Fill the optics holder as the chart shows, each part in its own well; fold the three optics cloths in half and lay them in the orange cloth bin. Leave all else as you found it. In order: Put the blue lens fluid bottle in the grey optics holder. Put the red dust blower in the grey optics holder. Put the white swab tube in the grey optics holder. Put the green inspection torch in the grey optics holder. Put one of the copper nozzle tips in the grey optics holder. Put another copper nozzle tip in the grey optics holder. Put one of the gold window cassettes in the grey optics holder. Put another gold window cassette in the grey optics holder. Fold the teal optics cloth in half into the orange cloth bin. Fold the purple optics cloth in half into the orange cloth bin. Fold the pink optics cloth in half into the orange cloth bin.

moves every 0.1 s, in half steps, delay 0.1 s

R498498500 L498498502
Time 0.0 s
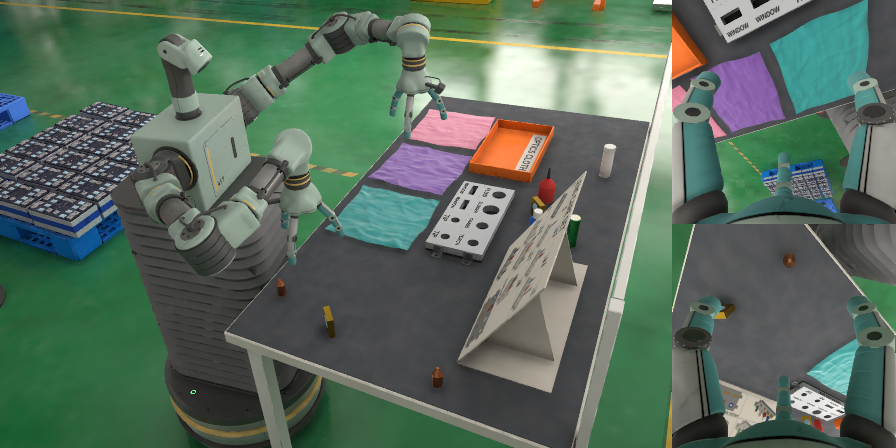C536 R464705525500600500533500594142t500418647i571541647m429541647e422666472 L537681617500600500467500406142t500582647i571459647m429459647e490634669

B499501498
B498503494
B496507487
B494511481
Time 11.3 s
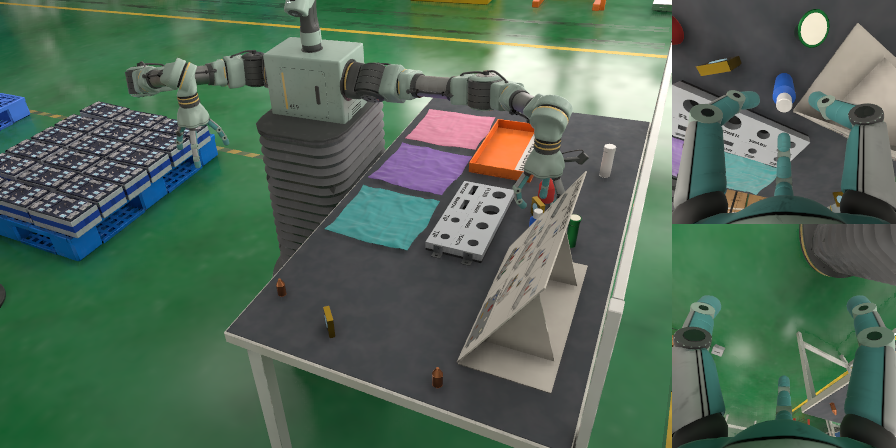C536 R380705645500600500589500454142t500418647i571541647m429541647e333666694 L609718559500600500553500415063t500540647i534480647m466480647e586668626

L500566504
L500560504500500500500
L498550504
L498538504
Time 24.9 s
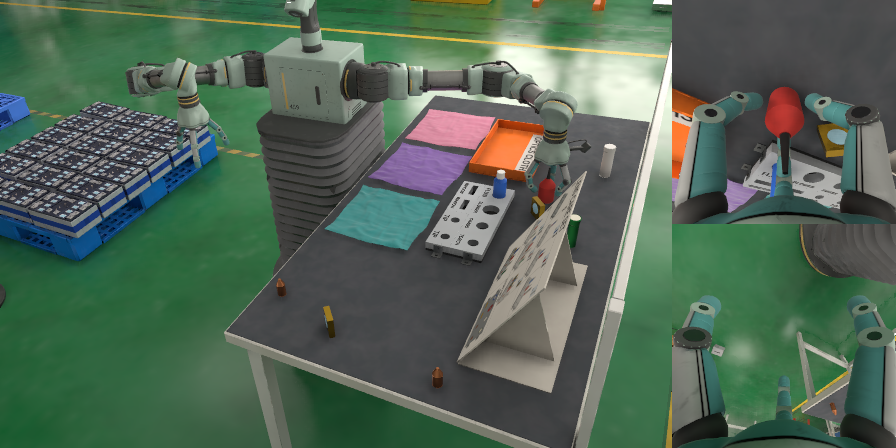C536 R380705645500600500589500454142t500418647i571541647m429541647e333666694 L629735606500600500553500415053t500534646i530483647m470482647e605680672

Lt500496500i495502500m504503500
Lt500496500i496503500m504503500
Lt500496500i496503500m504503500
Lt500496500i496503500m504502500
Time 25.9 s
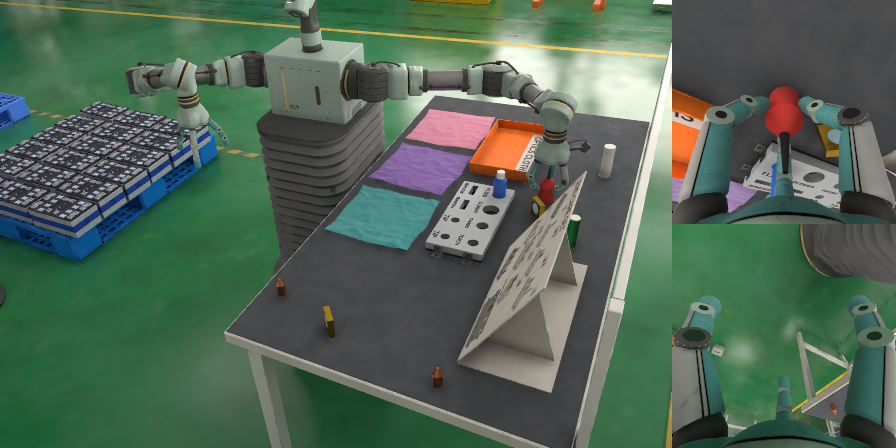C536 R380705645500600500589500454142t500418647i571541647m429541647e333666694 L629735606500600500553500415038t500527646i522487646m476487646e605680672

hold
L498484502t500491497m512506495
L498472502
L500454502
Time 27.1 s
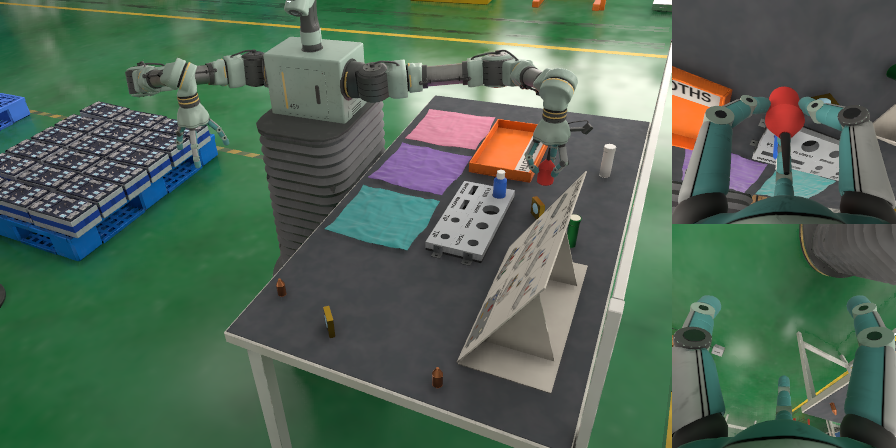C536 R380705645500600500589500454142t500418647i571541647m429541647e333666694 L625718602499600500540500408037t500527646i523487646m476487646e604670668

L452494458498544500500
L448496458498546500500
L448496460498546500500
L448496462500546500500
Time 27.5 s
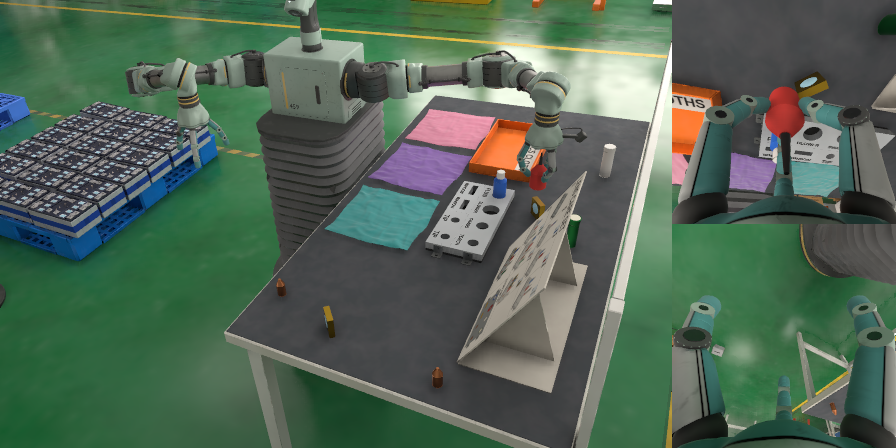C536 R380705645500600500589500454142t500418647i571541647m429541647e333666694 L617717595499600500517500401037t500527646i523487646m476487646e603669663

L446496466500544500500e492502468
L442498471500544500500e494508470
L436498477498544500500
L428500485498546500500
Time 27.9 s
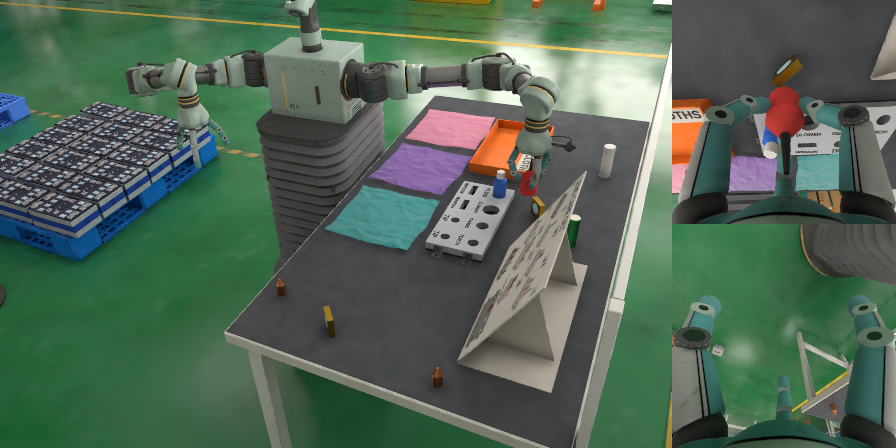C536 R380705645500600500589500454142t500418647i571541647m429541647e333666694 L609718589499600500492500400037t500527646i523487646m476487646e602670658

L420502491500546500500m511507496
L412504499500546500500
L410506505500544502500
L424514509500536502500
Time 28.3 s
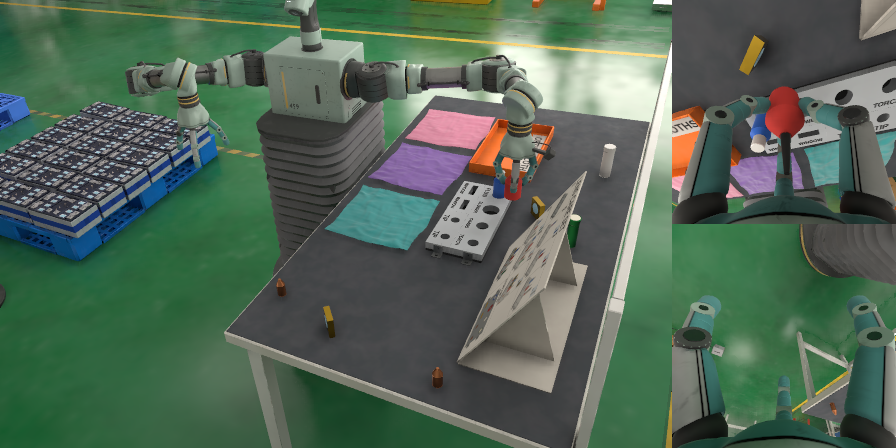C536 R380705645500600500589500454142t500418647i571541647m429541647e333666694 L596718588500600500468500405038t500527646i522487646m476487646e602670657

L442524509500528502500
L464534508
L480536504
L490530504
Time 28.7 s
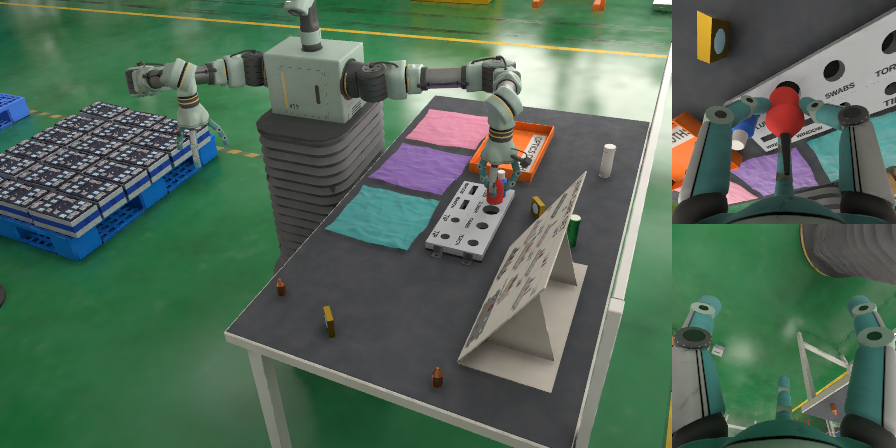C536 R380705645500600500589500454142t500418647i571541647m429541647e333666694 L588722588499600500455500411038t500527646i522487646m476487646e602671657

L496522502
hold
hold
hold
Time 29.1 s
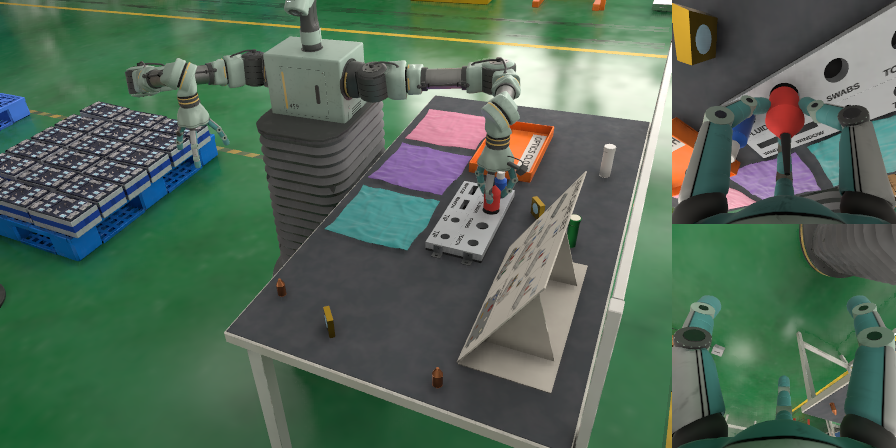C536 R380705645500600500589500454142t500418647i571541647m429541647e333666694 L587726589499600500454500411038t500527646i522487646m476487646e602671658

hold
hold
L500500504e500510498
L500506504
L500510504
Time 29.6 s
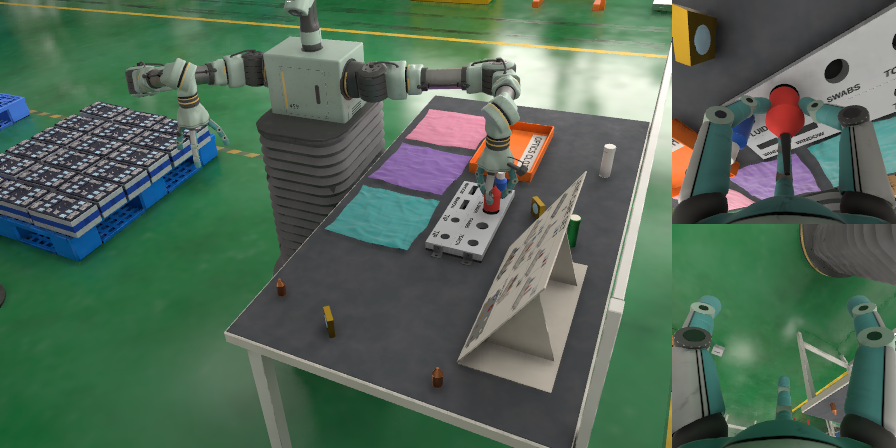C536 R380705645500600500589500454142t500418647i571541647m429541647e333666694 L587727589499600500454499411038t500527646i522487646m476487646e602672658

L498510502500500498500
L498510502
L498510502
L498512502i490506496m512507495
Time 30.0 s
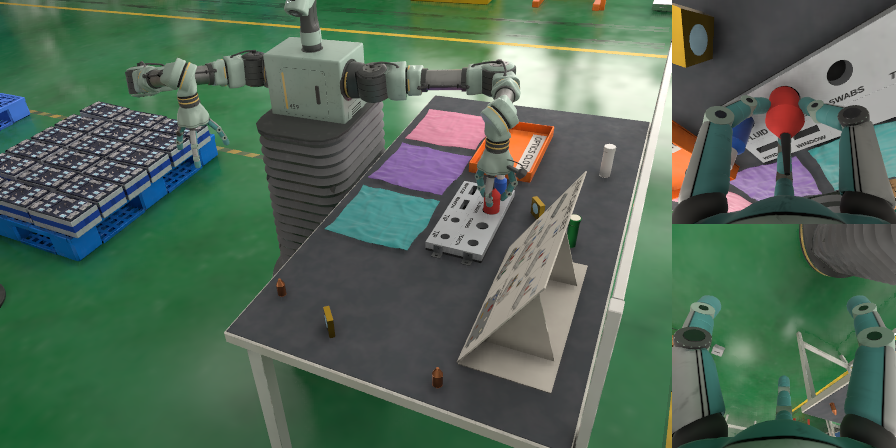C536 R380705645500600500589500454142t500418647i571541647m429541647e333666694 L587729589499600500454500411038t500527646i522487646m476487646e602673658

L500512502
L500510502
L500510502
L500510502
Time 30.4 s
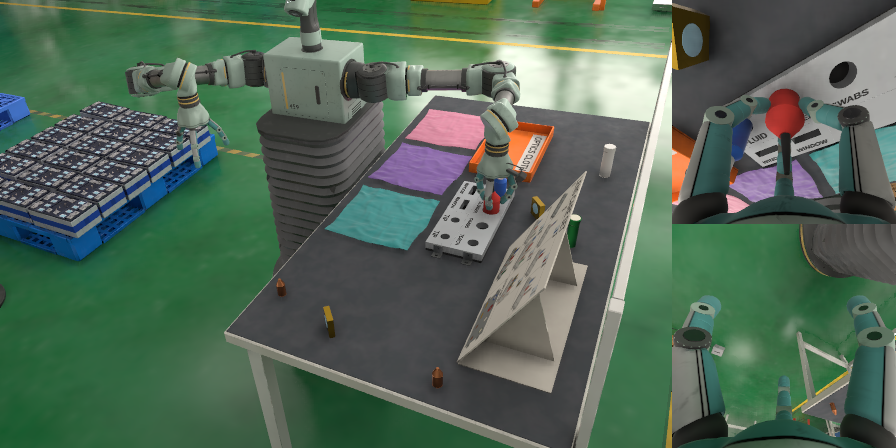C536 R380705645500600500589500454142t500418647i571541647m429541647e333666694 L587732588499600500454500411038t500527646i522487646m476487646e602673657

L498510502
L498512504
L498510504
L500508504
